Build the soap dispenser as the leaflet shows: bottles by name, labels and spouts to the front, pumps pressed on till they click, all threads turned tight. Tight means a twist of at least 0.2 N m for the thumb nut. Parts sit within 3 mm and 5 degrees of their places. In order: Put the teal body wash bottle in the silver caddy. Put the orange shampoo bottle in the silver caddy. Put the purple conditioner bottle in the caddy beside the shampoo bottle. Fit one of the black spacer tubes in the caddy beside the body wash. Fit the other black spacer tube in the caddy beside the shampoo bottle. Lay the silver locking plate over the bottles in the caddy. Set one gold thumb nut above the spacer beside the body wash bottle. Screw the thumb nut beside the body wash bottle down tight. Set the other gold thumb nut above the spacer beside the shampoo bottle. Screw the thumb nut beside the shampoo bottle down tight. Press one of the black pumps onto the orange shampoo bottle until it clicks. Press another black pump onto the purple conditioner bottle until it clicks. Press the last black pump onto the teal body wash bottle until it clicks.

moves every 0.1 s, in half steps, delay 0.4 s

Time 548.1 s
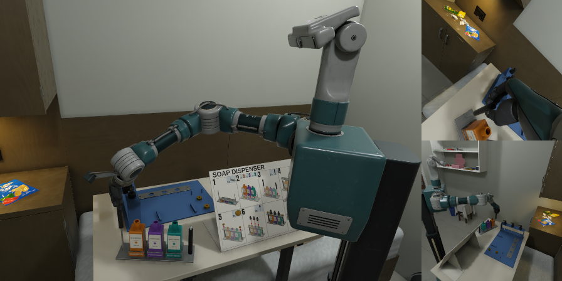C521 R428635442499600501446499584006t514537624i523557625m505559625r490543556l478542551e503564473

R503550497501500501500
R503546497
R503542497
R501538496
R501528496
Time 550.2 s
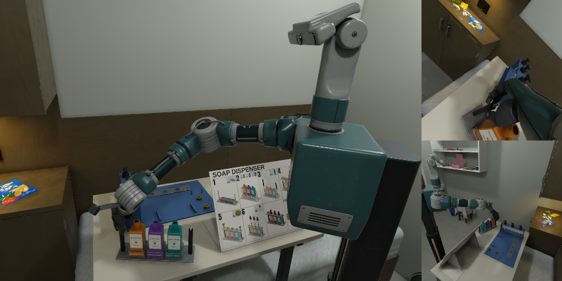C521 R428658442499600502446497584015t514532625i523562625m505564625r490542556l478541551e502577468

Rr500500502l500500502
R503490497r500500502
R503474497r500500502
R501462499r500500502l501500501
R500458497
R501466496l500500501
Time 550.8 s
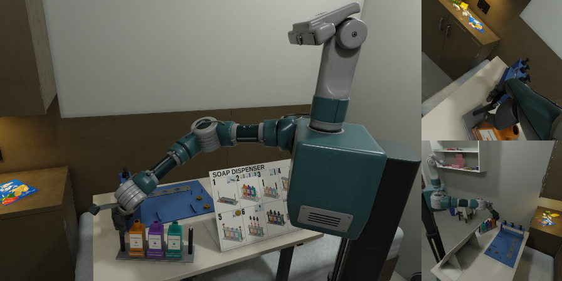C521 R428658442499600502446497584021t515529625i523564625m506565625r490541563l478539557e502576468

R501482496
R501494499
hold
hold
Rt500499500i500503501m500499500
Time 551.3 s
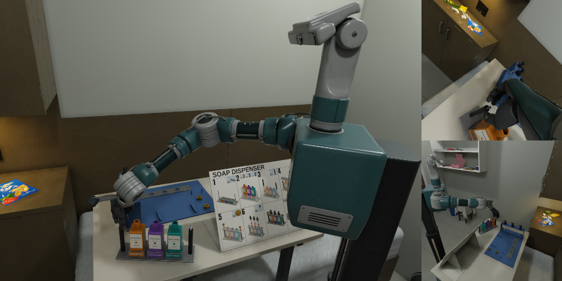C521 R428649442499600502446497584021t515529625i523564625m506565625r490541565l479539559e502572470

Rt500491501i500513502m499492494
Rt499476502i497527502m499479476
Rt500468500i496533499m500479459
Rt501469497i493527496m501489462
Rt501481496i494515496m501500476
Rm500501489
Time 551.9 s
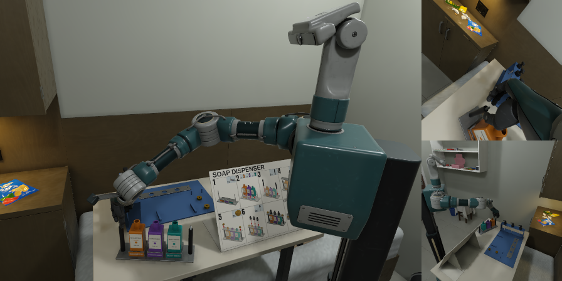C521 R428649442499600502446497584027t515524625i523573627m506560621r490541566l478539559e502572470

Rm500500495
hold
R501484499t500510501i500495501
R501458501t500515501i500489502
R506436520t500515498i500488501e506458522
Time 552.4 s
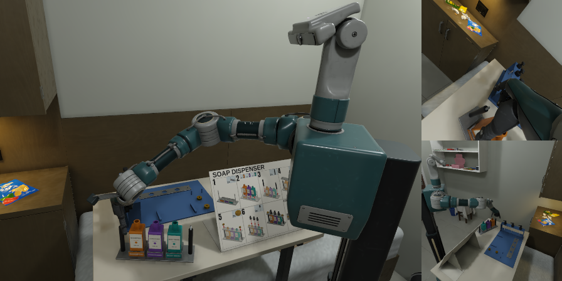C521 R428649442499600502446497584071t515489623i515606624m506544576r490541566l478539559e502572470

R514430546t500512492i500487495
R519446576t500512485i500488490
R522474596t500509486i500488483
R524494606t500504498i500496497m500500499e545490568
R525504607500502500500t500500498i500501498m500500499e545492563
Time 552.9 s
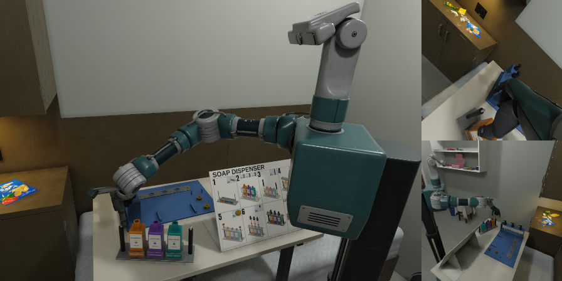C521 R429640445498600502446497584049t515504623i515593625m506543575r490541566l478539559e504565476

R525506604t500500499i500500499
R525506604t500504497i501494496m500500499r500500499l501500499
R524506606t500501497i500499497m500500501r500500501l501500500
R524508606t499500500i500499500m500500501e546500544
R524508606500502500500t500504499i500496498m500500498r500500499l500500499e546498539
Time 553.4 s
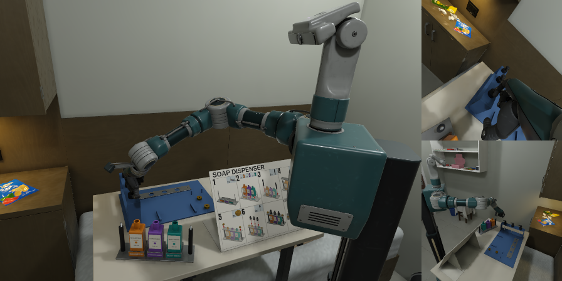C521 R434636470498600502447497584033t516514611i515582614m506543574r490541566l478539559e516562493

R524506606t500500499i500500499m500501500r500499500l500500501e546500536
R526506605t501503498i500498499m500500499r500500499l500500499e542506532
R525506604t501505498i501496499m500500497r500500497l500500497
R525510604500502500500t500498500i500502498m500500501r500500501l500500501
R524514606m500500502l500500501
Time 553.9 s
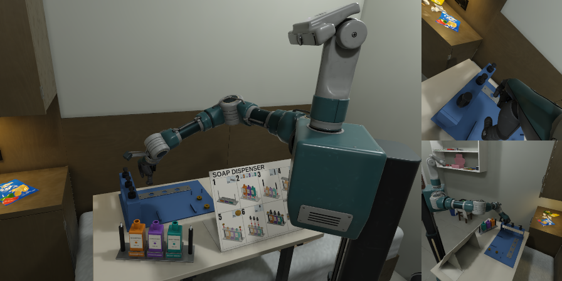C521 R440638498499600502447498585027t515518608i516576610m506544573r490541565l479539559e529562505

R523528600r500500502e521514512
R522546590i500501500l500500501
R517566572t500499500
R514586552
R508600530
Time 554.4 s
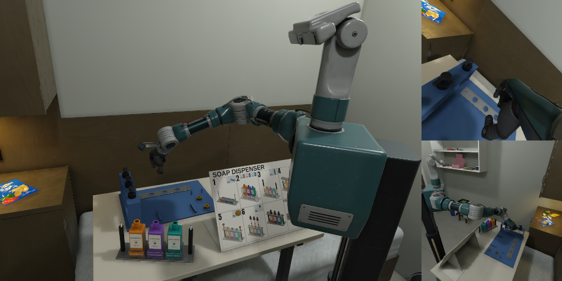C521 R446641525499600501448498585029t516517607i516578608m506544574r490540566l479539559e538564511

R503608511500502500500
R503600500e465564464
R501586496e467556463
R501556496
R503528494
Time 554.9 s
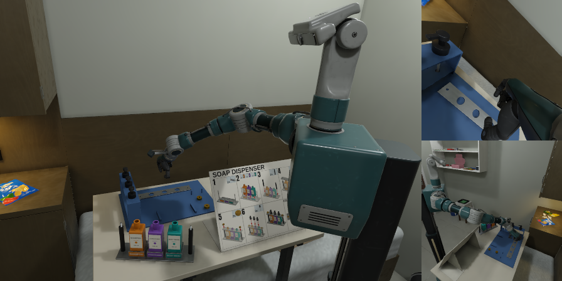C521 R449662541499600501448498585031t516515607i516578608m506544574r490540566l478539560e535577507

R503504497
hold
hold
hold
R503502494
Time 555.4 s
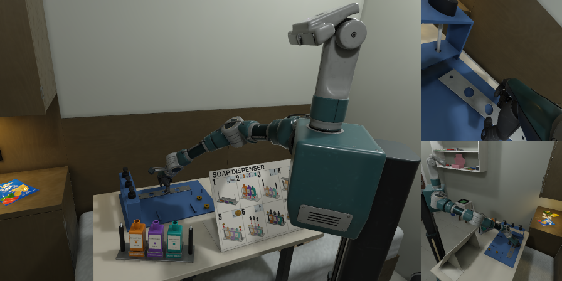C521 R449678541499600501449499586031t516515607i516578608m506544574r490540566l478539560e531585502

R503510494
R503516491
R503518494
R501514496
R503512497
R503506497
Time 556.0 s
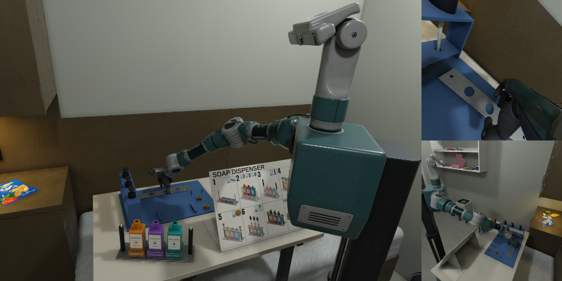C521 R449679541499600501449499586031t516515607i516578608m506544574r490540566l478539560e531587501

R504504496
hold
R503502497
hold
hold
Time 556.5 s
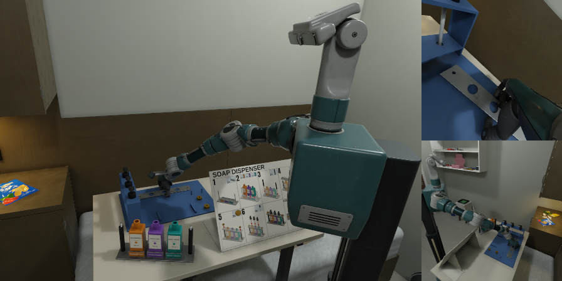C521 R449682541499600501448499586031t516515607i516578608m506544574r490540566l478539560e530589500

Rt501504499i501495500
R504500496
Rt501505500i501495500
Rt500504500i499500500
Rt500501500i500499500
R503500494t500502499i500496499m500500499r500500499l501500499
Ri501494499m500500497r500500498l501500498
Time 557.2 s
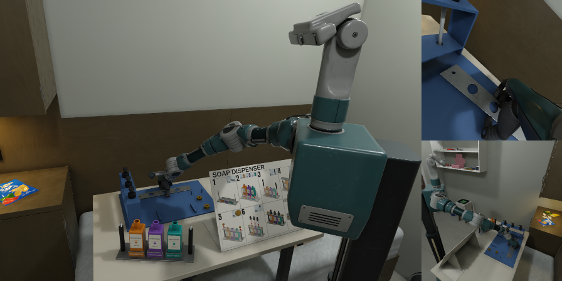C521 R449682541499600501449498586026t517519606i517576608m506544574r490540566l478539560e530589500

Rr500500497l500500497
Rm500500497
Rt500503499m500500498r500501498l500500498
hold
Rm500500499r500501499
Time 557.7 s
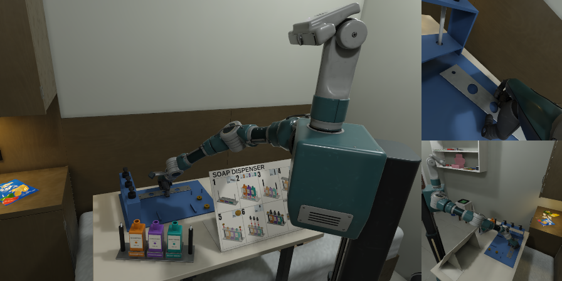C521 R449682541499600501449498586024t517520606i516575607m506544572r490540564l479539558e530589500

Rt500503500
R504496496
R504488496
R503480497
R503472497
R501454499500502500500t500505499i500495499m500500499r500500499l500501499
R501428499500504500500
R501404499500506500500t500507498i501494498m500500498r500500498l500501498
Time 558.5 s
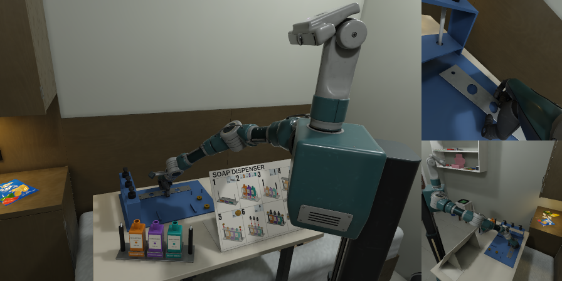C521 R449681540499600501448499586024t516520607i517574608m506544569r490541562l479539556e530587501

R503390497500506500500t500508498i501492498m500500498e518436528
R503386497500508500500t500509497i501492497m500500498r500501498
R501384496499508499500
R503388489500510497500t501510497i502490497m500501498r499501498l500500499
R502388477500510497500
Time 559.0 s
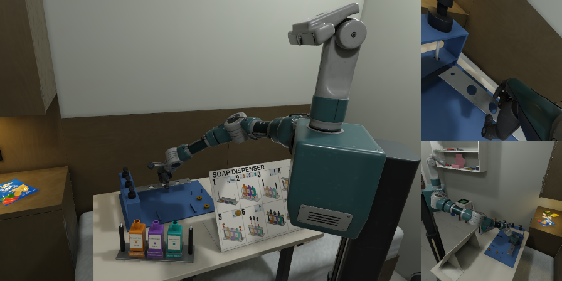C521 R449666541499600501451498587024t516520607i516574608m506544568r490541560l478541554e536576508

R505400455500510500500t501512497i502489496m500501498r500501498l500501498e509454508
R507416429500510500500e506458503
R511442408500510500500e494468497
R510466394499512499500e486482492
R512486387499512499500t501512496m500500499r500500499l500500499e479490488
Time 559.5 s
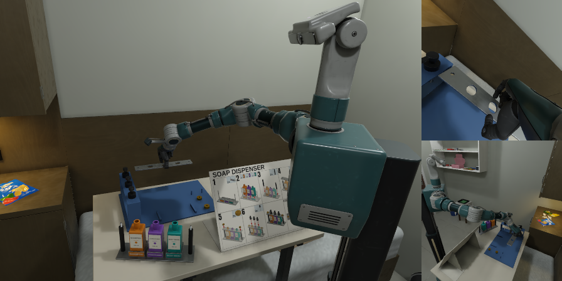C521 R449637538500600501458499591024t516520607i517573608m506545565r490542558l478541553e541562512

R512498384499510499500e467496482
R512502384500510497500e463496478
R512502384499512499500
R512502384500512500500
R513502385500510500500
